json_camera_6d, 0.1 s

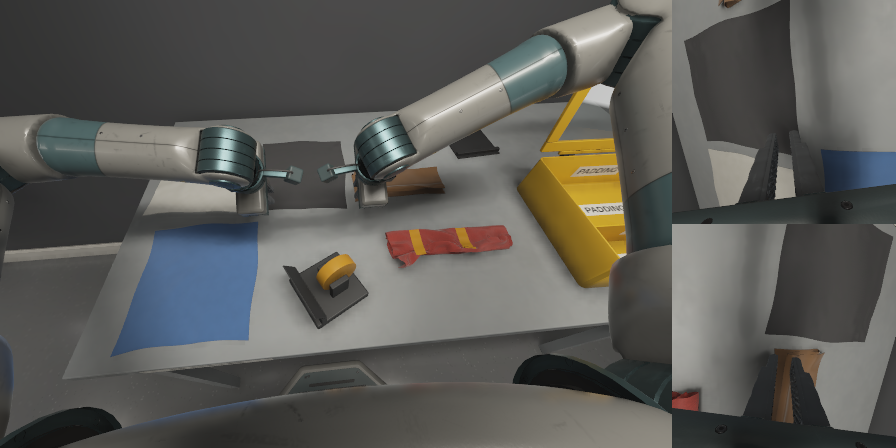R 56 -84 629, -5 9 99, -8 -99 9, 17. L -161 -68 617, -4 9 99, 8 99 -9, 17. Base. Head -6 54. Camera 1387, 0 -58 -82
{"right": {"position": [0.056, -0.084, 0.629], "rotation": [-0.995, 0.074, -0.059, -0.079, -0.993, 0.088], "gripper": 0.017}, "left": {"position": [-0.161, -0.068, 0.617], "rotation": [0.996, -0.078, 0.051, 0.083, 0.993, -0.088], "gripper": 0.017}, "base": [0.000, 0.000, 0.000], "head": [-0.099, 0.949]}

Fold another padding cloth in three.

{"right": {"position": [0.058, -0.084, 0.628], "rotation": [-0.995, 0.073, -0.060, -0.079, -0.993, 0.088], "gripper": 0.017}, "left": {"position": [-0.158, -0.067, 0.617], "rotation": [0.996, -0.076, 0.054, 0.081, 0.993, -0.088], "gripper": 0.017}, "base": [-0.002, 0.034, -0.001], "head": [-0.099, 0.949]}
